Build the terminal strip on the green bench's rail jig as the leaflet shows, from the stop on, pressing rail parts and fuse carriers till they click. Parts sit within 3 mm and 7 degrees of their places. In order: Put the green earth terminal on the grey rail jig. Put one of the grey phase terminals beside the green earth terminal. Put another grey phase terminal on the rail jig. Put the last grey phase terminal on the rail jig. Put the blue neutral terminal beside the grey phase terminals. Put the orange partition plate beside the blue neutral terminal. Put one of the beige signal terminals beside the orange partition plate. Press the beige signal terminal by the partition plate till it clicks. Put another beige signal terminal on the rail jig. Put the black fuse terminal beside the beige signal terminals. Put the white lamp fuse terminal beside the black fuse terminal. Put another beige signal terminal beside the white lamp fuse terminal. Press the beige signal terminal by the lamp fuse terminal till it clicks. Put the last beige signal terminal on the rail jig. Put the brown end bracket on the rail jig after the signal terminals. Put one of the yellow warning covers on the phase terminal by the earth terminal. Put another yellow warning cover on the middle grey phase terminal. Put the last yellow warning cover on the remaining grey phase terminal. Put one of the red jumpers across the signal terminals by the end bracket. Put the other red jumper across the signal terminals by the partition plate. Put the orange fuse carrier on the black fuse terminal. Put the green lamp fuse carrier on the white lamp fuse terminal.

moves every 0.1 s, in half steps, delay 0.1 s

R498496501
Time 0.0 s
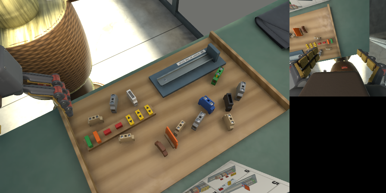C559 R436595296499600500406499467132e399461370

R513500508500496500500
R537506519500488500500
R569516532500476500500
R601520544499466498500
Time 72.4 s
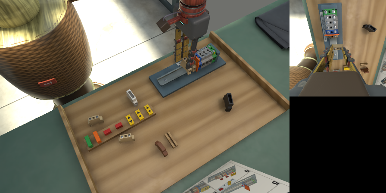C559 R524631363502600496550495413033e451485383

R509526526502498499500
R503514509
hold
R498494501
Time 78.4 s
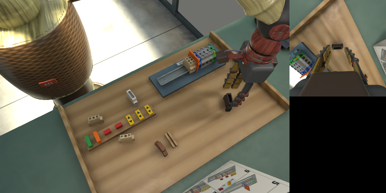C559 R559639333500600500498500400052e474514366

R497524503499498498500
R497528503
R497522503500498500479
R496512501500498500500
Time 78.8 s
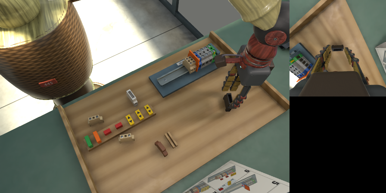C559 R559644333500600500499500400052e475516366

R496502501
hold
hold
hold
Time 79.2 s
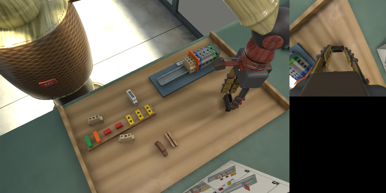C559 R559646333500600500499500400045e476517366

hold
hold
hold
R497474503
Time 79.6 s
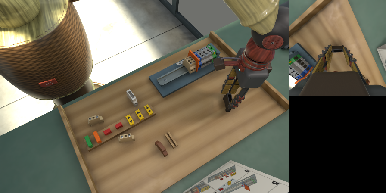C559 R559646334500600500499500400041e476518366

R491448505
R480418516
R463408533500496500500
R442418551500482500500
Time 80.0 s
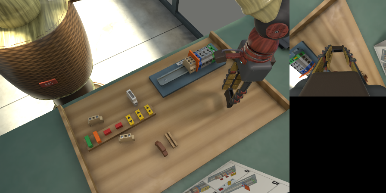C559 R557637335500600500499500400041e472510367

R424440566501466502500
R415468575501454502500
R411486579501448502500
R412506581501448502500
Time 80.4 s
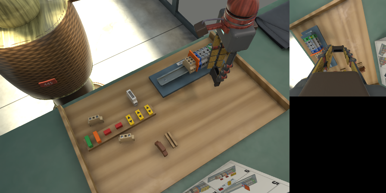C559 R543624347501600500521499402041e460493375

R419518576501456502500
R438536565501472502500
R462550548501488502500
R485548529
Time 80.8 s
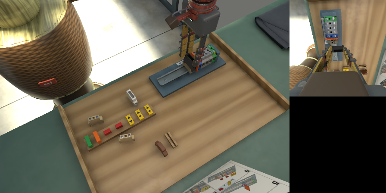C559 R527628363501600500550499413041e452486383

R497536514
R499514504
hold
hold
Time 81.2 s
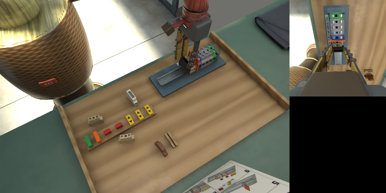C559 R525637367500600500551500414041e456489384

hold
R499498503
R499502504
R499504504
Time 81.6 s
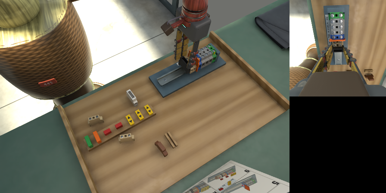C559 R525637367500600500551500414041e455489384

R499506504
R499506503
R498508501
R498506501
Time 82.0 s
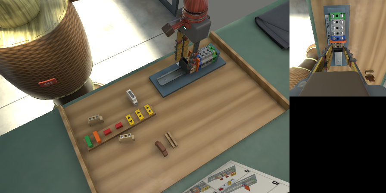C559 R526639367500600500551500414041e457490384

R496506501
R494506502
R494510502
R492516503
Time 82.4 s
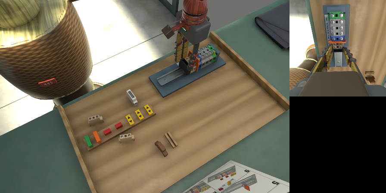C559 R526640367500600500551500414041e457491384

R492520503
R491524503
R489526504
R489530504
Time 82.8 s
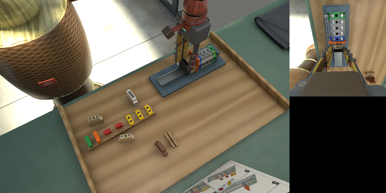C559 R526640367501600500551500414041e458492384

R498498501500500500500
R496496501
hold
hold
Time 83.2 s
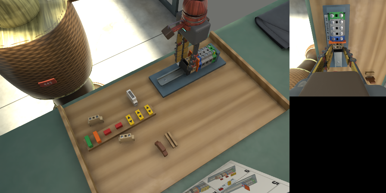C559 R526640367501600500551500414041e457491384

hold
hold
R496496501500502500511
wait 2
R494494502
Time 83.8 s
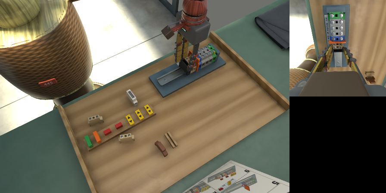C559 R526640367501600500551500414041e457491384

hold
hold
R496496499
R479492488
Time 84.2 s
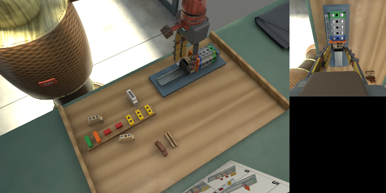C559 R525640367501600500550500414052e457491384

R453488475
R420488456500498500500
R402490446500496500500
R403494448
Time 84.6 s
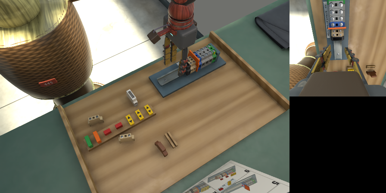C559 R514638360501600500551500414052e451487381

R415496454499496503500
R418498455499496503500
R415498452499496503500
R407498448498496501500
